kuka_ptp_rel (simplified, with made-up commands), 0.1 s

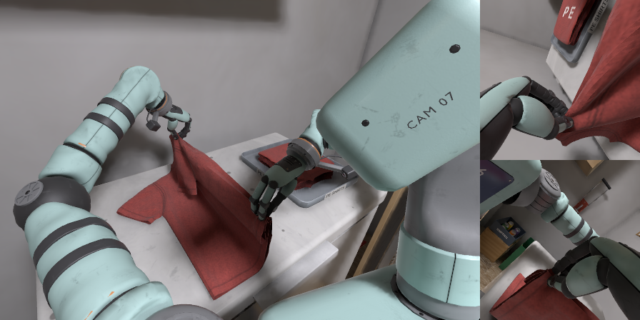R joints 94 48 -46 125 127 -61 4, 338 61 143, -12 36 -93, -29 88 38, 0, tips 14 37 103, 17 49 106, 3 46 104. L joints 95 56 -42 74 113 -88 -15, 698 183 143, 36 12 -93, -33 95 0, 0, tips 14 -35 103, 18 -48 105, 5 -47 105. Torso joints 117. Base. Camera 50 217 447, 81 -29 -51, -31 -95 5

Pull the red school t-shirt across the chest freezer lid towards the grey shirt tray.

R: PTP_REL {A1 -1.68, A2 1.08, A3 0.18, A4 0.65, A5 0.19, A6 -0.40, A7 -1.28}
L: PTP_REL {A1 -0.47, A2 -1.02, A3 -0.35, A4 -0.04, A5 -1.34, A6 1.10, A7 0.03}
L: GRIP(0.0)
